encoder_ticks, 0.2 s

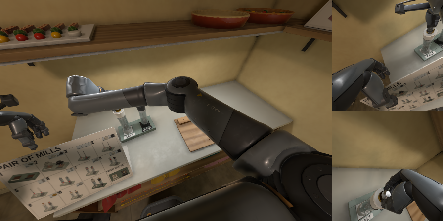R joints 89 7 -80 69 57 -102 122, 606 120 263, 1 0 -100, 72 -70 0, 20, tips 16 27 123, 25 64 124, 6 63 124, -13 41 57. L joints 57 115 -57 114 -79 71 -145, 433 357 336, -34 -9 -94, -90 -26 35, 59, tips 17 -9 124, 27 -85 125, 6 -85 125, -16 -85 121. Torso joints 782. Base. Head -16 47. Camera 127 -20 686, 66 -19 -73, -28 -96 0
3062,2128,1138,2831,2700,884,3431,20,16,27,123,25,64,124,6,63,124,-13,41,57,2701,3353,1405,3347,1145,2853,396,59,17,-9,124,27,-85,125,6,-85,125,-16,-85,121,782,0,0,2048,1866,2583

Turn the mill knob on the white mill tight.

3084,2141,1114,2847,2730,902,3433,23,16,26,123,25,66,125,6,66,124,-13,42,57,2703,3355,1406,3346,1148,2855,394,60,17,-9,124,27,-85,125,6,-85,125,-16,-85,121,779,0,0,2048,1866,2583
